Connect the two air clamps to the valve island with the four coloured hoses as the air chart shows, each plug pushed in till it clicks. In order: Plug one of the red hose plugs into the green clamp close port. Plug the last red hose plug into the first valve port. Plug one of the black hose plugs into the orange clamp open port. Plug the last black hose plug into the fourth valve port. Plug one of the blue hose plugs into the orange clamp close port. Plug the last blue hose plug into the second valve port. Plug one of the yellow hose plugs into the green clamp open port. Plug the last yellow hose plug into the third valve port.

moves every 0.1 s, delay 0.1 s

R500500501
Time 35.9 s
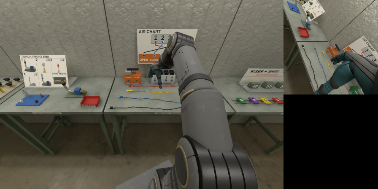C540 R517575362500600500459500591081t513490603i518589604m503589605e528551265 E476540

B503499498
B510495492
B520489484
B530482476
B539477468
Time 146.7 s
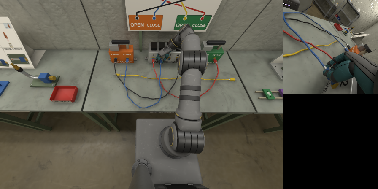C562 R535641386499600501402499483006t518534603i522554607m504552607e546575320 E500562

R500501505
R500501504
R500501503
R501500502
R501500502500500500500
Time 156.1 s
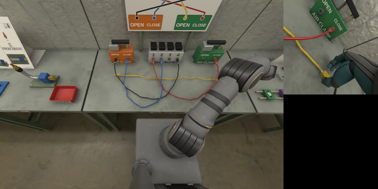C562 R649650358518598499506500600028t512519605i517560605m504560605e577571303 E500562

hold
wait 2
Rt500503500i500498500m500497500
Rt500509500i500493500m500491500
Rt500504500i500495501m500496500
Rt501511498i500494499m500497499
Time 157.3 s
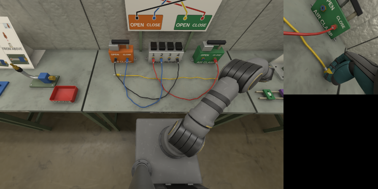C562 R649652358518598499506500600008t514531603i516552604m503552605e578572303 E500562

R500486502499497500500i500478490
R499473504498493499500t502528485i499479490m501489495e494496501
R497461506497488497500t502526486i501480491m501490495
R492457508496484496500t501524488i501481492m501491496
R486465511495480495500t501523489i496484493m501491496
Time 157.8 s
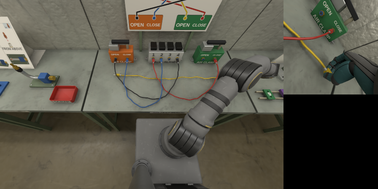C562 R649643359520598499497502600009t514530603i523550604m503553605e576570303 E500562

R481476512494478495500t502522490i494488495
R477486513494477495500t503521491
R475490513493477495500t505520491
R474492513494477495500m500492496
R474492513494477494500
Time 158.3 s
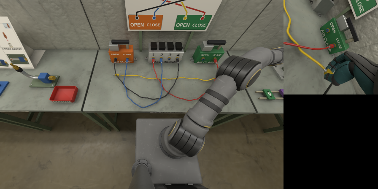C562 R641634364528596498467512594009t511530603i518551604m504552605e573568304 E500562

R473493513494477495500
R473494512494477495500t504523490i499485494m501491497
R473495511493477495500
R474496510493477495500t504524489i499484493m501491496
R473496509493476495500i499485494
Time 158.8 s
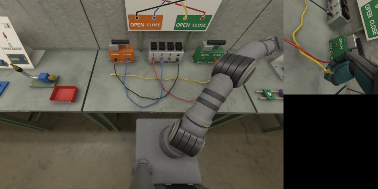C562 R630632369536593500439523576009t512530603i518551605m504552605e569567306 E500562

R473497508494476495500t504523490
R473498507494476495500
R473500506494477494500
R473500506494477494500e485497506
R472501505494477494500e484497506
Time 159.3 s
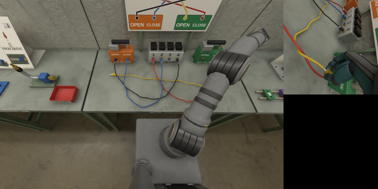C562 R618631372543590506419536546009t512530604i519551605m504552604e564566307 E500562

R472501505494477495500
R473502505494477495500
R476505505494479495500
R480510506494480495500
R487519509495483496500t504522490i498486494m500492497
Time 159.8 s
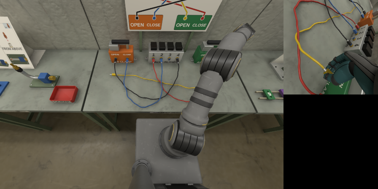C562 R608632374547588513412544517009t512530604i519551605m504552604e559566309 E500562

R493525511496485497500
R498524510497490498500
R500519508498494499500
R500511504499497499500t504523489
hold
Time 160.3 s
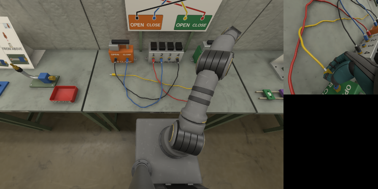C562 R606641378547587516412548499009t513530604i517551604m504551604e560571313 E500562

hold
R500500500
hold
Rt503523489i500484493m500492496
hold
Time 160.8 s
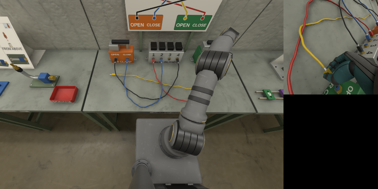C562 R606642378548586517413549499009t514530603i516552605m504551605e560571313 E500562

hold
hold
Rt502525488i501483493
hold
hold
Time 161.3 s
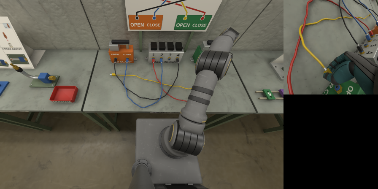C562 R606642378548586517413549499009t514530603i516552604m503551604e560571313 E500562

hold
hold
R502499503497499500500
R503498505494498500500
R504499508494498500500t501524488
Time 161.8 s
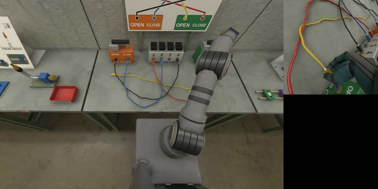C562 R606641379548587515413548497009t514530603i517552604m503551604e561573315 E500562

R502499508
R501500507
R500499506
R500500505
R500500504
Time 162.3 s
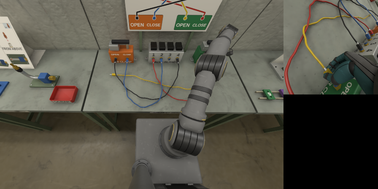C562 R607641382547587512413548494009t514530603i517552604m503551604e563579317 E500562

R500500504
R500499504
R500499504
R500499504
hold
